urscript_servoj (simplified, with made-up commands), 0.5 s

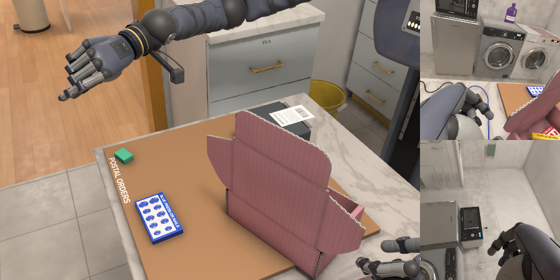R joints 59 45 -44 76 30 -24 -17, 792 -362 190, 80 -37 -48, 59 66 47, 27, tips 15 18 125, 15 76 125, 7 44 74, -10 40 66, -22 39 60. L joints 89 43 -92 60 138 -49 2, 692 184 150, -18 -72 -67, -97 23 1, 16, tips 15 -25 124, 15 -68 126, 7 -44 74, -10 -40 66, -21 -39 59. Torso joints 628. Base. Camera 1041 251 574, -54 -56 -63, -71 71 -2
right: servoj([1.0273, 0.7850, -0.7707, 1.3284, 0.5291, -0.4274, -0.2889])
right: rq_move(182)
right: set_thumb([0.015, 0.018, 0.125])
right: set_index([0.015, 0.076, 0.125])
right: set_middle([0.007, 0.044, 0.074])
right: set_ring([-0.010, 0.040, 0.066])
right: set_little([-0.022, 0.039, 0.060])
left: servoj([1.5593, 0.7433, -1.6097, 1.0513, 2.4069, -0.8476, 0.0306])
left: rq_move(213)
left: set_thumb([0.015, -0.025, 0.124])
left: set_index([0.015, -0.068, 0.126])
left: set_middle([0.007, -0.044, 0.074])
left: set_ring([-0.010, -0.040, 0.066])
left: set_little([-0.021, -0.039, 0.059])
set_torso([0.628])
set_base([0.000, 0.000, 0.0000])

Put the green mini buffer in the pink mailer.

right: servoj([1.1499, 0.5685, -0.6997, 1.2250, 0.6855, -0.9025, -0.0233])
right: rq_move(183)
right: set_thumb([0.015, 0.017, 0.125])
right: set_little([-0.021, 0.039, 0.060])
left: servoj([1.5581, 0.7430, -1.6098, 1.0522, 2.4069, -0.8462, 0.0301])
left: set_thumb([0.015, -0.026, 0.124])
left: set_index([0.015, -0.067, 0.126])
set_base([0.000, 0.000, 0.0001])
